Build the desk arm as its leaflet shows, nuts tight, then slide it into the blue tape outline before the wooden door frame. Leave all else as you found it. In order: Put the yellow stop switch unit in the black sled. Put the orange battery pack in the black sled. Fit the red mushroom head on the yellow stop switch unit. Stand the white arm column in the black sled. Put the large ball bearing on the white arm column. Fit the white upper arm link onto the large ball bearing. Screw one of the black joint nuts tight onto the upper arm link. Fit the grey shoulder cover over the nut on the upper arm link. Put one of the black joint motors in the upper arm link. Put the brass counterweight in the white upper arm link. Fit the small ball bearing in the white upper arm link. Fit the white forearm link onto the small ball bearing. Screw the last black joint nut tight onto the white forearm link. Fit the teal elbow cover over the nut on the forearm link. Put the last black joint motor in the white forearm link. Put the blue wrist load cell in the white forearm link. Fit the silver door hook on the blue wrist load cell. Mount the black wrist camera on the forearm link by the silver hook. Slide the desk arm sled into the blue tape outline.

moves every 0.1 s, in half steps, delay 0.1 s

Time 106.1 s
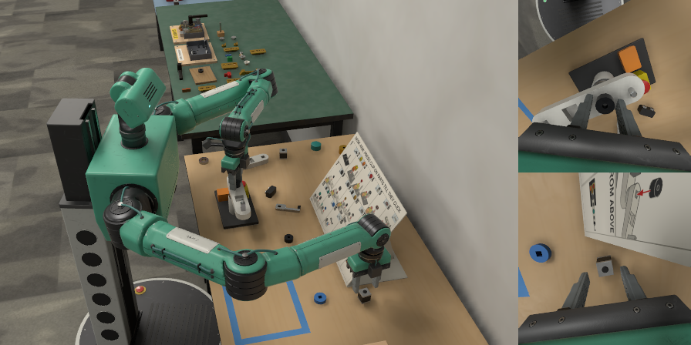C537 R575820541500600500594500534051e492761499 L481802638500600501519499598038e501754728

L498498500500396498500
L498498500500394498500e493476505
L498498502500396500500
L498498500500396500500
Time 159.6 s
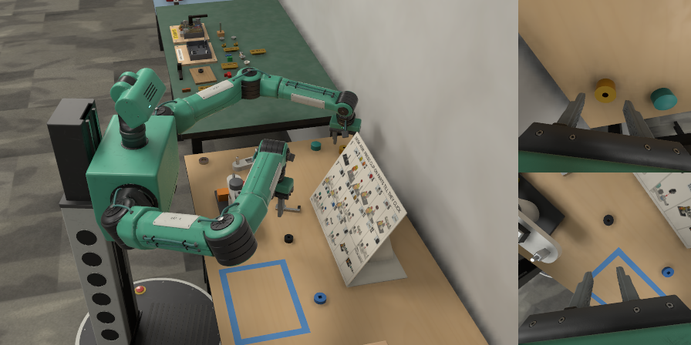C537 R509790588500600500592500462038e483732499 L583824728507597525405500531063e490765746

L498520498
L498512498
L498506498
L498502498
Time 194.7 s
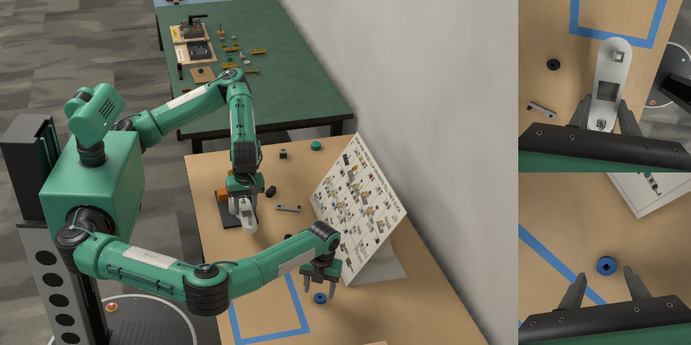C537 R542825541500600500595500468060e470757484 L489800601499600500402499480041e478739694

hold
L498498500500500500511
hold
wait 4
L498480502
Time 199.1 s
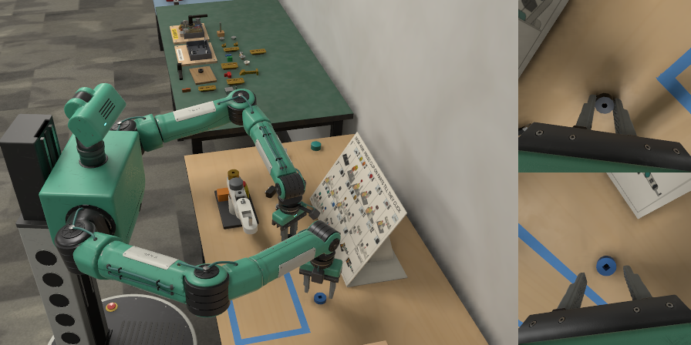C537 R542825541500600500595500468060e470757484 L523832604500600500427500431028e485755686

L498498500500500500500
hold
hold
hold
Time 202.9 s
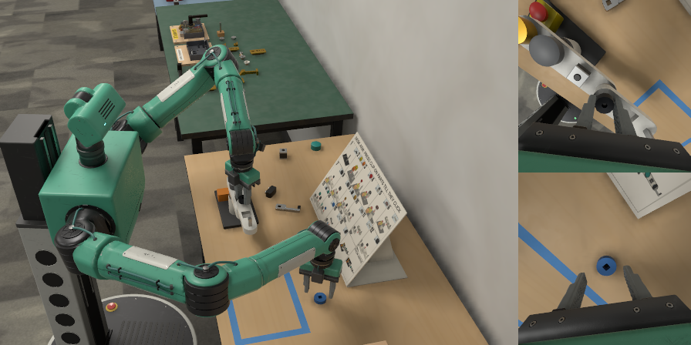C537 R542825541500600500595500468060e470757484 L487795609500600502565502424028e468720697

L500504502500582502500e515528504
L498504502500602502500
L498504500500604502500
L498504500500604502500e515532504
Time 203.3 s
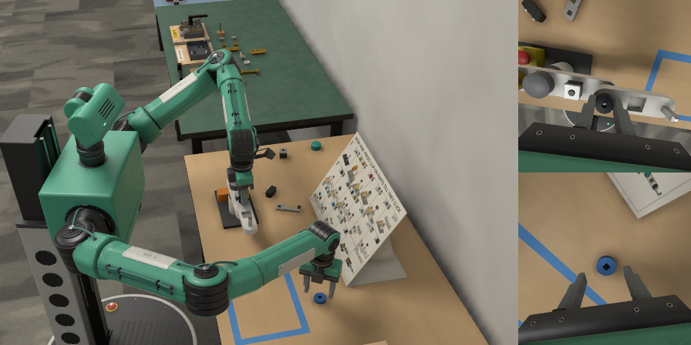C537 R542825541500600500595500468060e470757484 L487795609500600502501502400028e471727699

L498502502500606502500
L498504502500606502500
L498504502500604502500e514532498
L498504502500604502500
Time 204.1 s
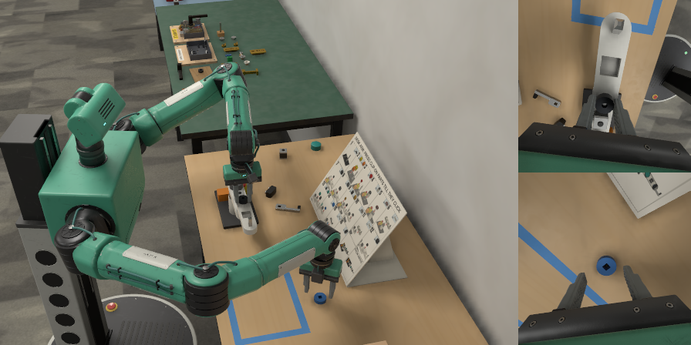C537 R542825541500600501595500468060e470757484 L487795608500600502400500502028e475739700

L498504502500604502500
L498504502500606502500
L498504502500606502500
L498504502500604502500e508524497
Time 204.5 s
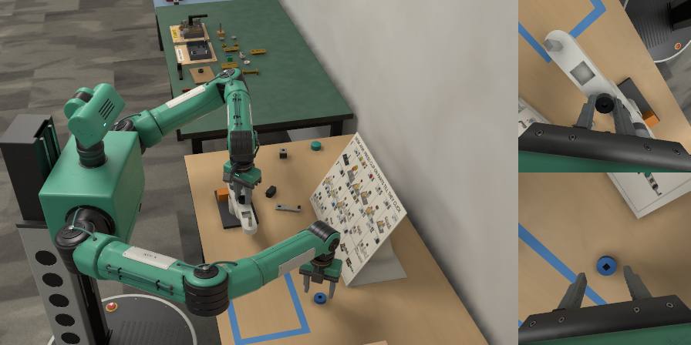C537 R542825541500600500595500468060e470757484 L487795608500600502431499573028e477744700

L498504502500606502500
L498504502500604502500
L498504502502604502500e508522497
L498504502502604502500
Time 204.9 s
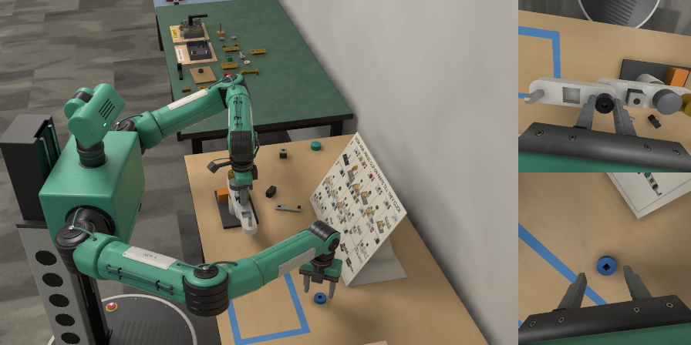C537 R542825541500600500595500468060e470757484 L487795608500600502495498600028e478748700

L498504502500604502500e506520497
L498504502500604502500
L498504502500604502500
L498504502500604502500e506522495
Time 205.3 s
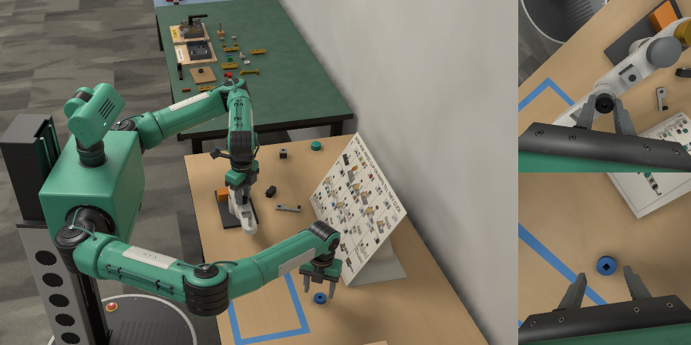C537 R542825541500600501595500468060e470757484 L487795609500600502568499574028e479752700

L498504502502596502500
L498504502502560502500
hold
L498504502500504500500
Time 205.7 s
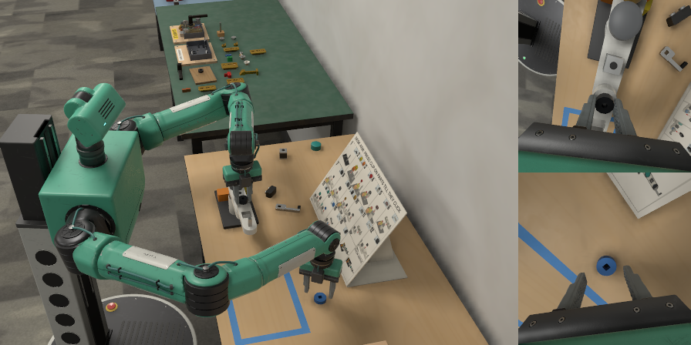C537 R542825541500600500595500468060e470757484 L487795609500600502596500527028e480755699

hold
L498504502502500500510
hold
hold
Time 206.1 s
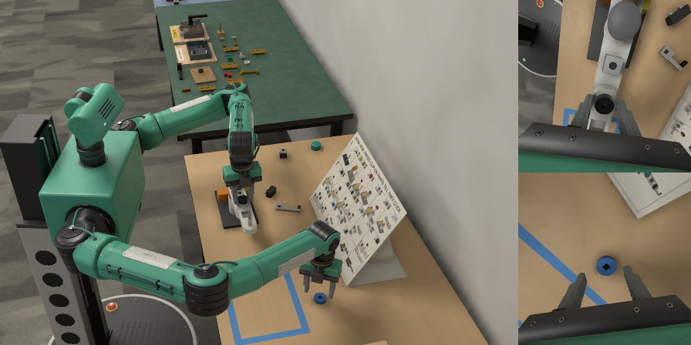C537 R542825541500600500595500468060e470757484 L487796609500600503597500526038e480755699

hold
L498496500500494500500
L498498500500456498500
L498498500500416498500e496484502
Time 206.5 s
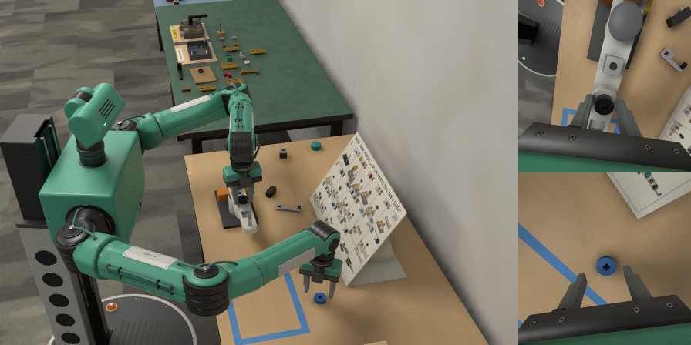C537 R542825541500600500595500468060e470757484 L487795609500600503595500533038e480755699

L498498500500398498500
L498498500500394496500
L498498500500396496500e494482505
L498498500500396498500
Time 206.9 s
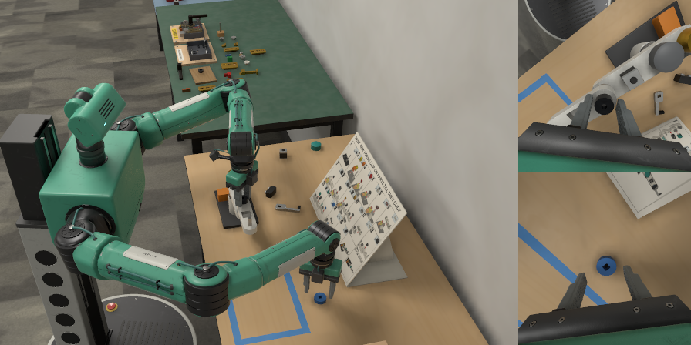C537 R542825541500600500595500468060e470757484 L487796609500600502536498593038e479750700

L498498500500396498500e496482498
L498498500500394498500
L498498500500394498500e494478501
L498498500500394498500
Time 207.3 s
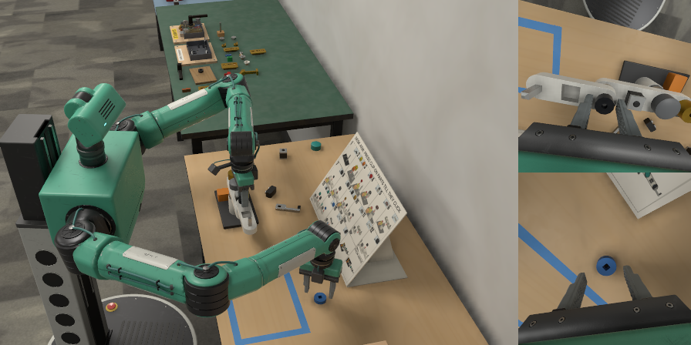C537 R542825541500600500595500468060e470757484 L487796609499600502467498594038e478747700

L498496500502394498500
L498498500502396498500e494478501
L498498500500396498500
L498498500500394496500
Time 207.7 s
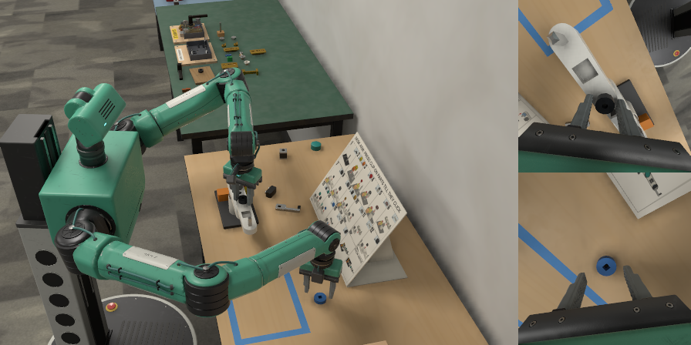C537 R542825541500600500595500468060e470757484 L487795609499600502405499531038e476741700

L498498502500394498500e492476499
L498498500500394498500
L498496500500396498500
L498498500500394498500e493478495
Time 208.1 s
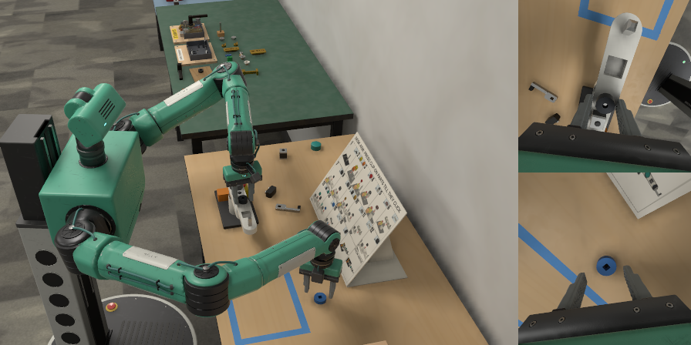C537 R542825541500600500595500468060e470757484 L487795609500600502408501461038e474737700

L498498500500396498500
L498498498500396498500e491472493
L498498500500394498500
L498496500500396498500
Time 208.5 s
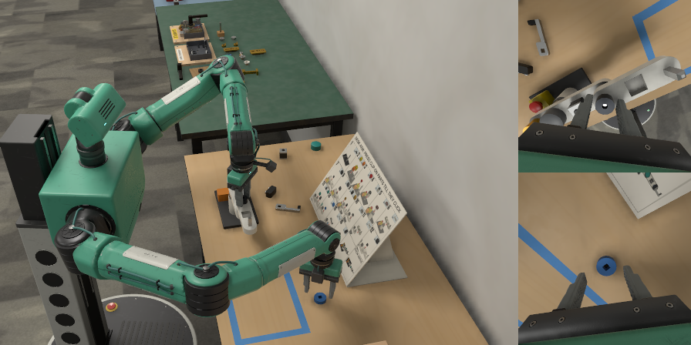C537 R542825541500600500595500468060e470757484 L487795609500600502474502403038e471729699

L498498500500396498500e489472491
L498498500500394498500
L498498500500394498500
L498498502500394498500e487468489
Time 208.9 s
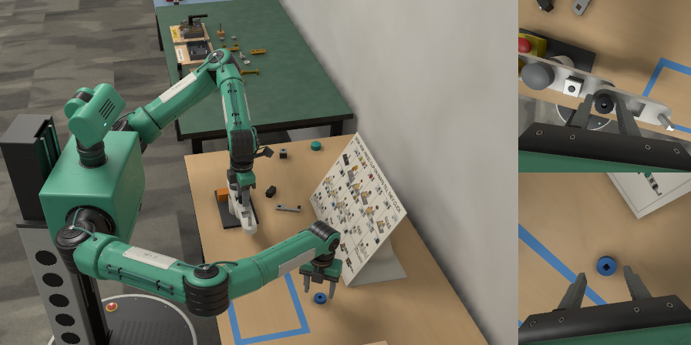C537 R542825541500600500595500468060e470757484 L487795609499600502544502410038e469724698

L498498500500396498500
L498496500502402498500
L498498500500432498500
L498498500500464498500e493488495
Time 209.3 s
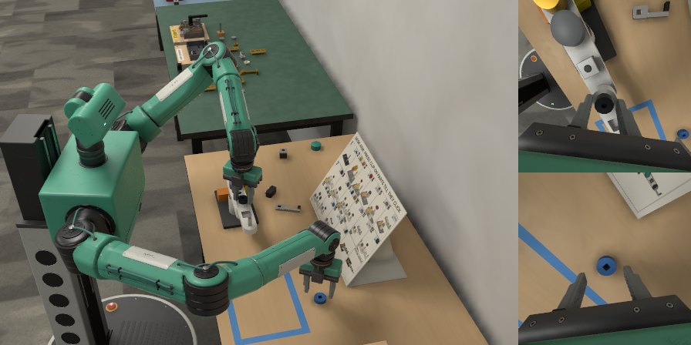C537 R542825541500600500595500468060e470757484 L488795609499600502593501464038e466717696

L498498502500486500500
hold
L498498500500500500500
L498498500500500500462
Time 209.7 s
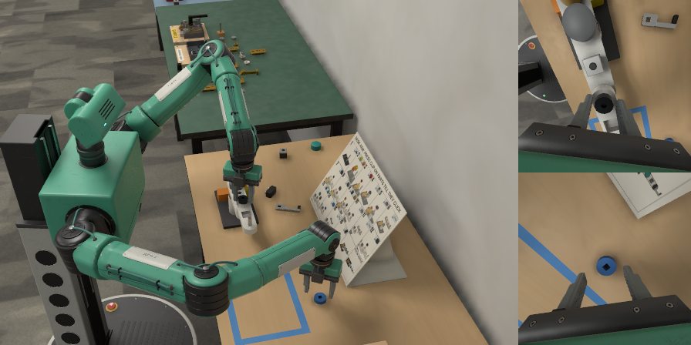C537 R542825541500600500595500468060e470757484 L488795609499600502597501474038e465715695

hold
hold
hold
L498500500500508500500
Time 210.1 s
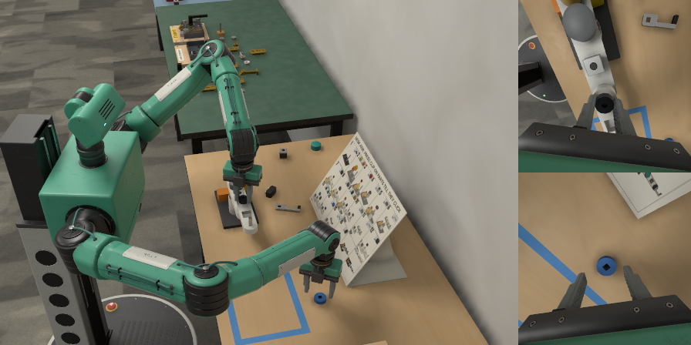C537 R542825541500600500595500468060e470757484 L487795609499600502597501474028e465715695

L498500500500546500500
L498500500500586500500e517530508
L498500500500604502500
L498500500500606502500e517536510
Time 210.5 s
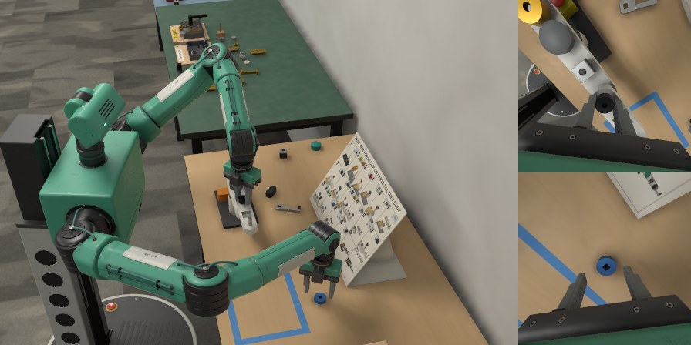C537 R542825541500600500595500468060e470757484 L487795609500600502576502435028e467718696

L498500500500606502500
L498500500500606502500e517534506
L498500500500608504500
L498500500500606504500
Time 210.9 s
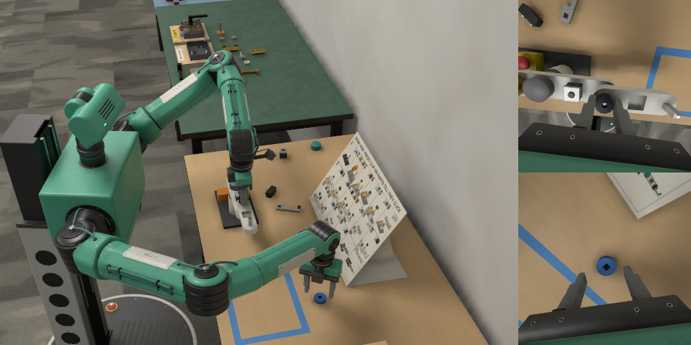C537 R542825541500600500595500468060e470757484 L487795609500600502503502400028e470726699

L498500500500606502500e512530503
L498500500500608502500
L498500502500606502500
L498500502500606502500e510524501
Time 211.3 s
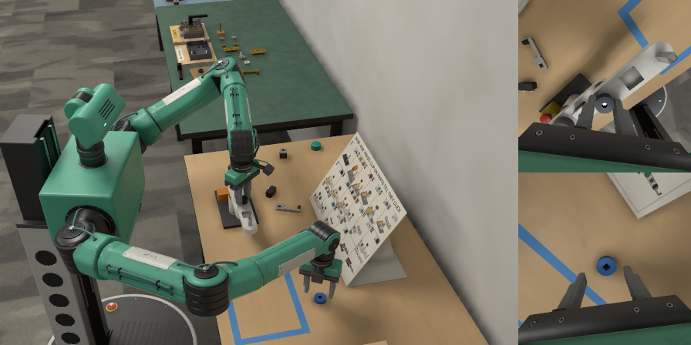C537 R542825541500600500595500468060e470757484 L487795609500600501422501437028e473735700

L498500502502606502500
L498500500502606502500
L498500502500606502500e512530497
L498500502500608502500
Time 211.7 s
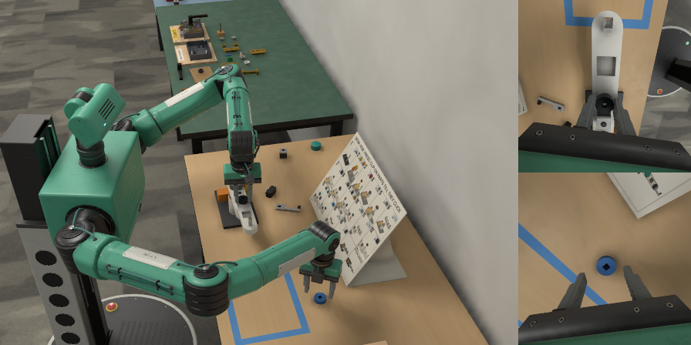C537 R542825541500600500595500468060e470757484 L487795609500600502400500503028e475739700

L498500502500608502500e508524499
L498500502500606502500
L498500502500606502500
L498500500502606502500e509522495
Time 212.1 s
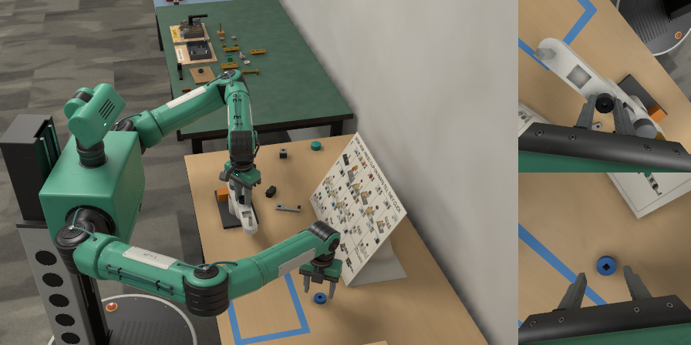C537 R542825541500600500595500468060e470757484 L487795609500600501443499582028e477746701

L498500500502606502500
L498500500500606502500e506520497
L498500502500606502500
L498500502502608502500
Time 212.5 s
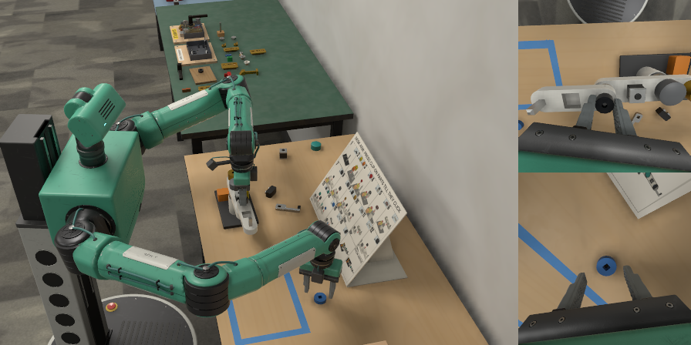C537 R542825541500600500595500468060e470757484 L487795609500600501521499598028e478750700

L498500502502606502500e507518493
L498500500502606502500
L498500500502608502500
L498500500500600502500e505520493
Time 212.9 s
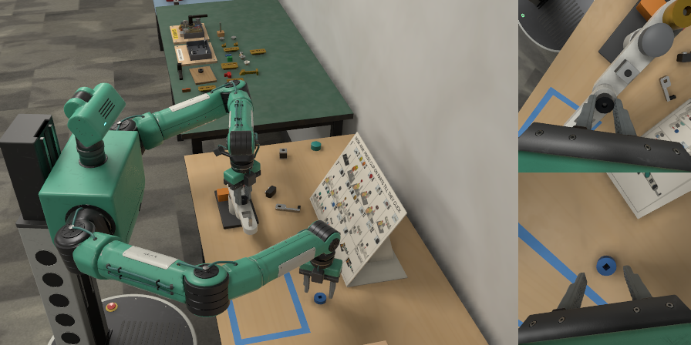C537 R542825541500600500595500468060e470757484 L487795609500600502580499560028e479753700

L498500500500562502500
hold
hold
L498500500500500500500
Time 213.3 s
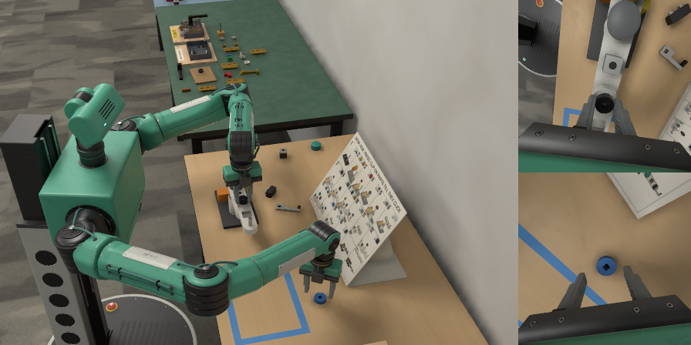C537 R542825541500600500595500468060e470757484 L487795609500600502597500526028e480756699

hold
L498500500500500500510
hold
hold
hold
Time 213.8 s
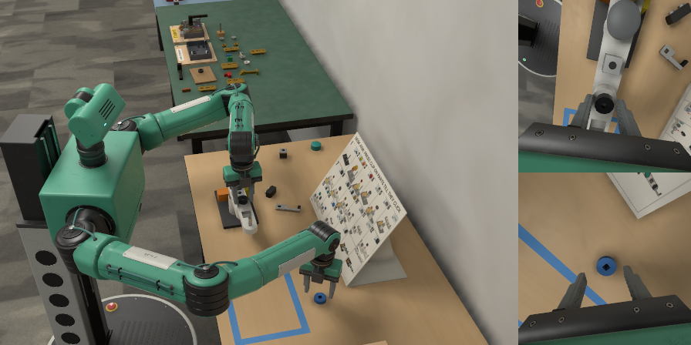C537 R542825541500600500595500468060e470757484 L487795609500600502597500526038e480756699

L498498500500492500500
L498498500500456498500
L498498500500416498500e496484502
L498498502500398498500
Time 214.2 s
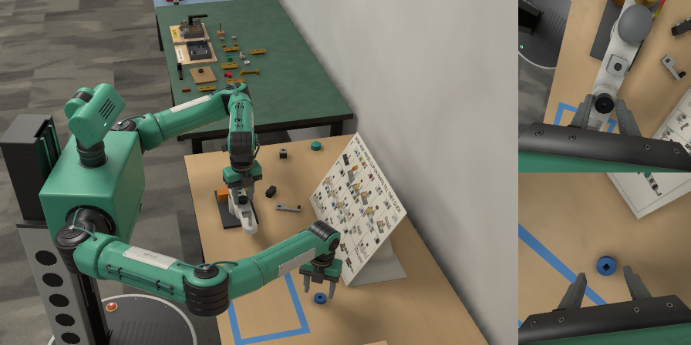C537 R542825541500600500595500468060e470757484 L487795609500600502583499556038e479754700

L498498500500394498500
L498498500500396498500e496480500
L498498500502396498500
L498498500502396498500
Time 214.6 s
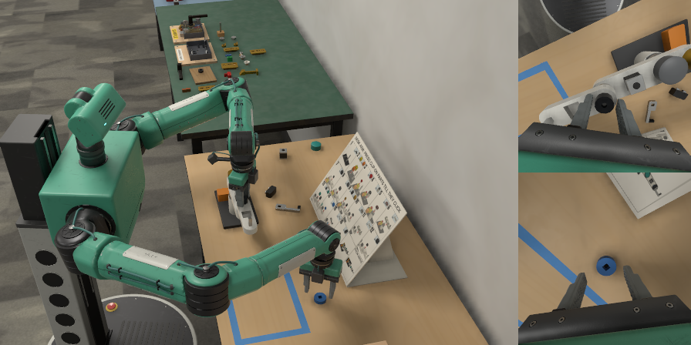C537 R542825541500600500595500468060e470757484 L488795609500600502527498596038e479751700

L498498500500394498500e494482503
L498498500500394498500
L498498500500394496500
L498498500500394496500e494478501
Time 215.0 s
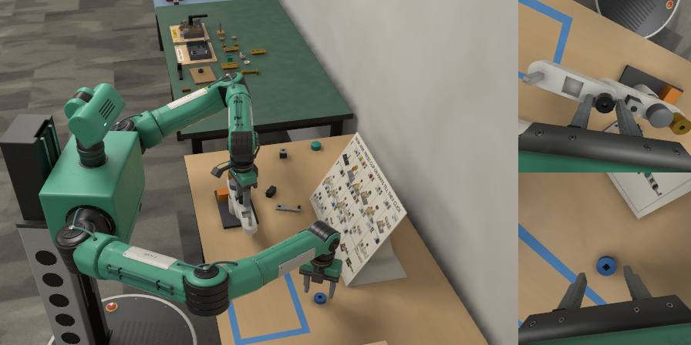C537 R542825541500600500595500468060e470757484 L487795609500600502440498580038e477746700

L498498500500394498500
L496498500500394498500e494478499
L498498500500394498500
L498498502500396498500e494480497
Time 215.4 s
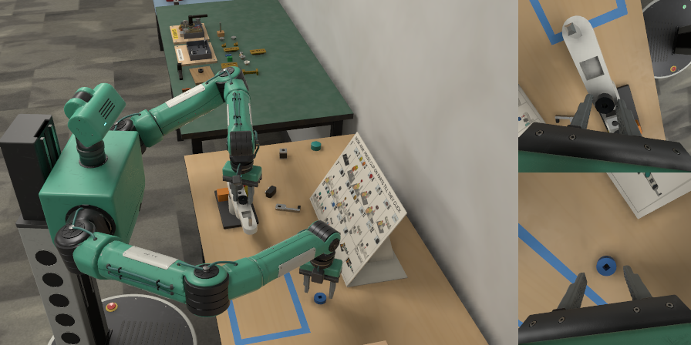C537 R542825541500600500595500468060e470757484 L487795609500600502402500521038e476741700

L498498500500396498500
L498498500500396498500e492474497
L498498500500396498500
L498498500500396498500
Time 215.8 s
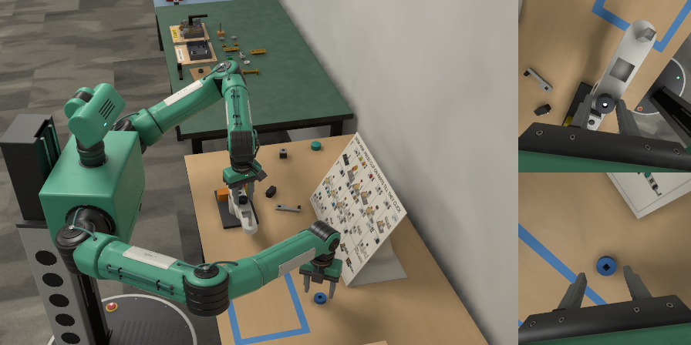C537 R542825541500600500595500468060e470757484 L488795609500600502418501443038e474736700

L498498500500396498500e491476495
L498498500500394498500
L498498500500394498500e489472493
L498498500500396498500
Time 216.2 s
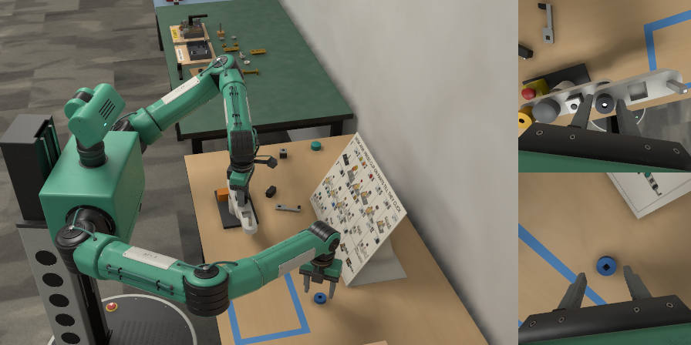C537 R542825541500600500595500468060e470757484 L487795609500600502494502400038e471728699

L498498500500396498500
L498498500500396498500e489470491
L498498500500394496500
L496498500500394498500e487468489
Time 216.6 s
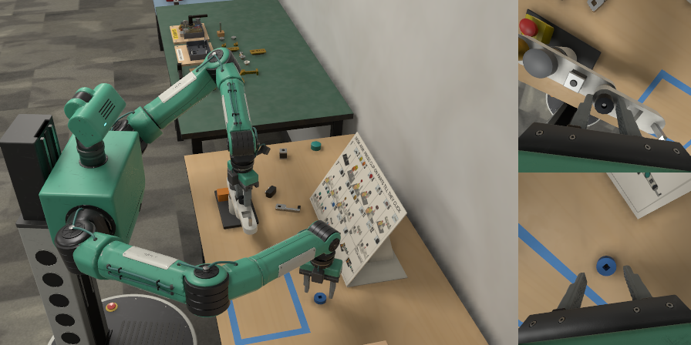C537 R542825541500600500595500468060e470757484 L488795609500600502560502420038e469723698

L498498500500402498500
L500498500500430498500
L498498500500462498500
hold
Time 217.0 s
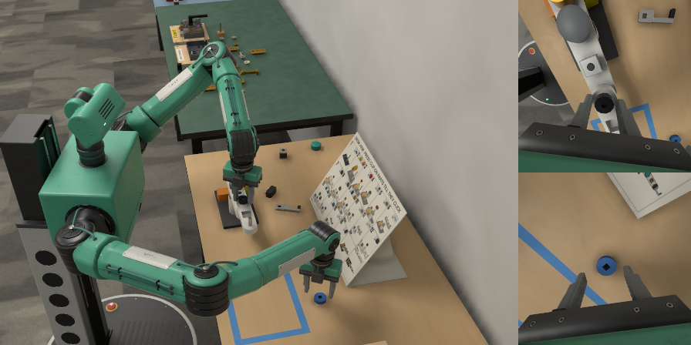C537 R542825541500600500595500468060e470757484 L488795609500600502596501471038e466717696

L498498502500498500500
hold
L498498500500500500462
hold
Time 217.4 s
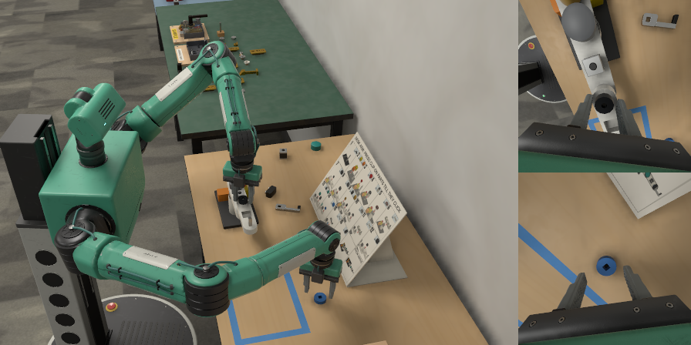C537 R542825541500600500595500468060e470757484 L488795609500600502596501474038e466716696

hold
hold
L498498500500524500500
L498500500500568502500e511520505
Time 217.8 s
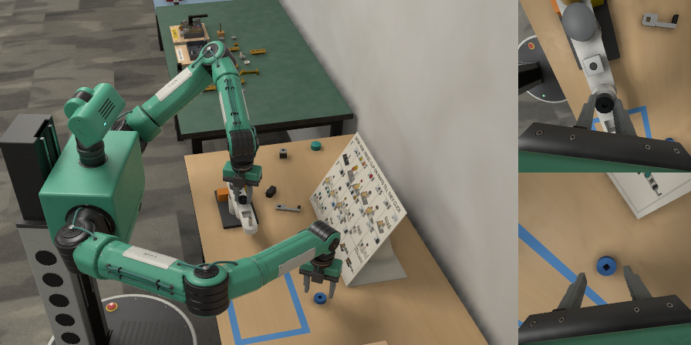C537 R542825541500600500595500468060e470757484 L487795609500600502594501467028e466717696

L498500500500598502500
L498500500500604502500
L498500500500606502500e519536508
L498500500500606502500
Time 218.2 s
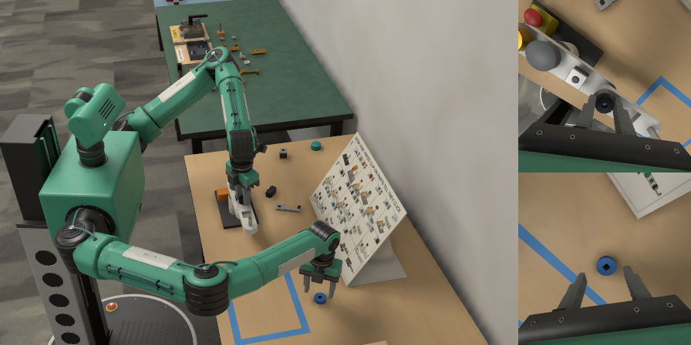C537 R542825541500600500595500468060e470757484 L487795609500600502553502415028e468722698

L498498500500606502500
L498500500500606504500e514532502
L498500500502608504500
L498500500502608502500
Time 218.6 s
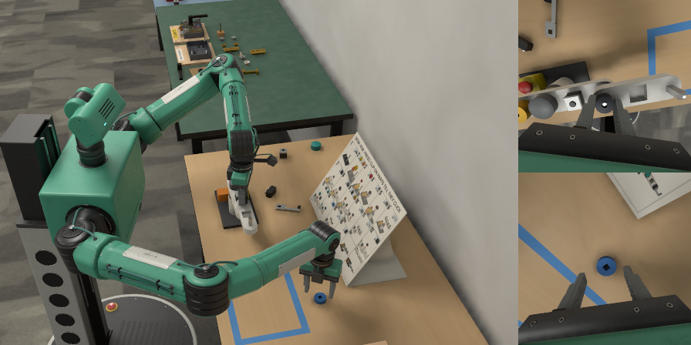C537 R542825541500600500595500468060e470757484 L487795609500600502463502407028e472731699

L498500500500606502500e512528501
L498500500500606502500
L498500500500606502500
L498500502500606502500e510526499
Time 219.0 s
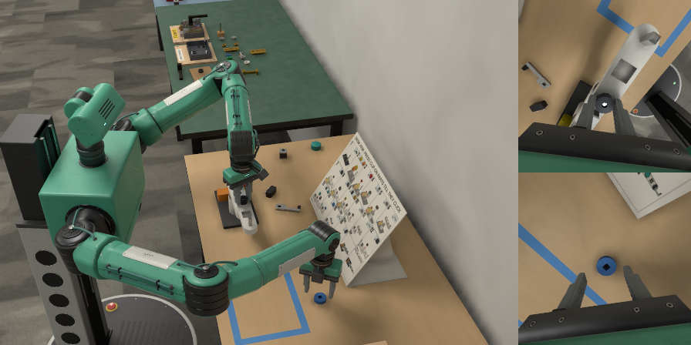C537 R542825541500600500595500468060e470757484 L487795609500600502407500464028e475737700

L498500502500606502500
L498500500500606502500
L498500500500606502500e509524495
L498500500500606502500
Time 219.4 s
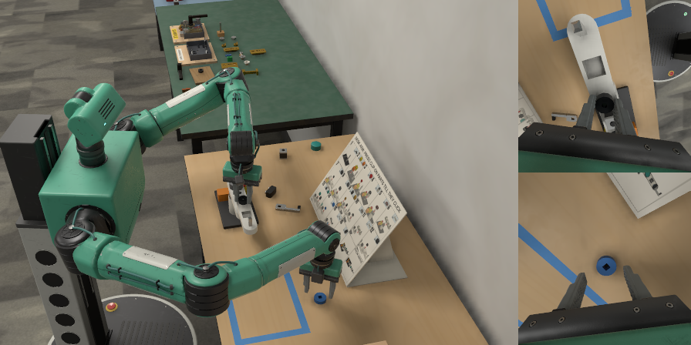C537 R542825541500600500595500468060e470757484 L487795609500600502406499534028e476742700

L498500500500606502500
L498500502502606502500e508522497
L498500502502606502500
L498500502500606502500e506520497
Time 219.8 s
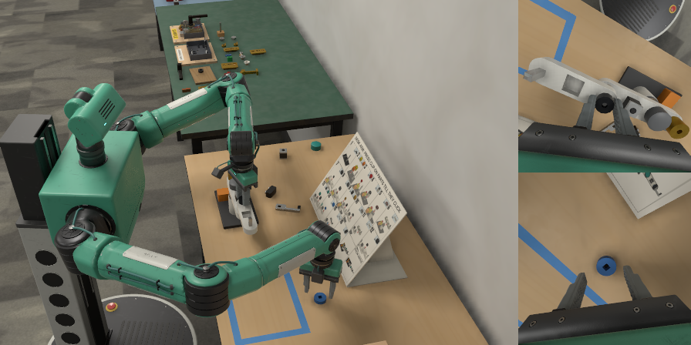C537 R542825541500600501595500468060e470757484 L487795609500600502470498596028e478748700

L498500502500606502500
L498500500502606502500
L498500500502608502500e507520493
L498500502502608502500
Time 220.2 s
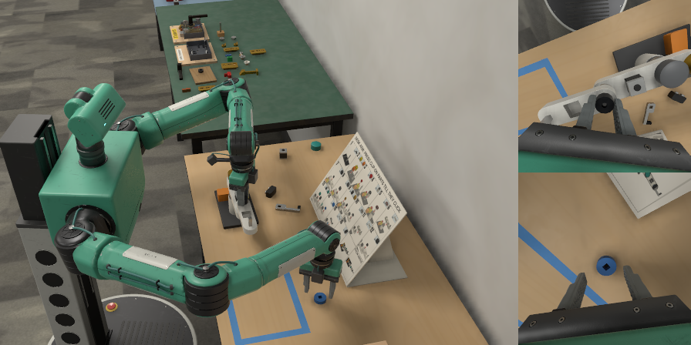C537 R542825541500600500595500468060e470757484 L487795609500600502550499587028e479752700

L498500502500608502500
L498500502502606502500e506518495
L498500502502582502500
L498500500502540502500
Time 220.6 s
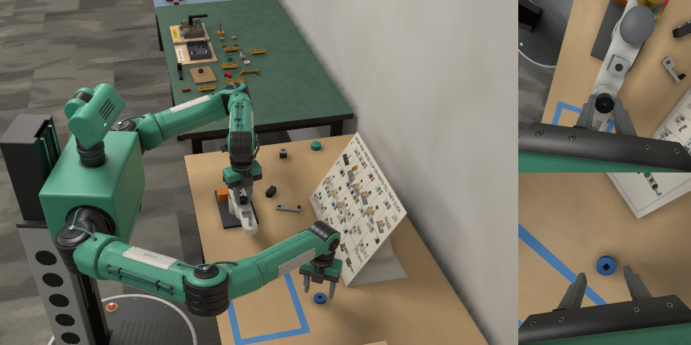C537 R542825541500600501595500468060e470757484 L487795609500600502596500529028e480756699

hold
L498500500500500500500
hold
L498500502500500500510
hold
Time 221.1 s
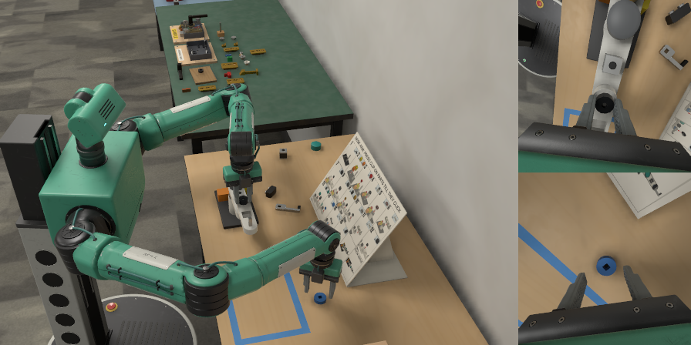C537 R542825541500600500595500468060e470757484 L487795609500600502597500525028e480756699

hold
hold
L498496498500474498500
L498498498500432498500e498486500
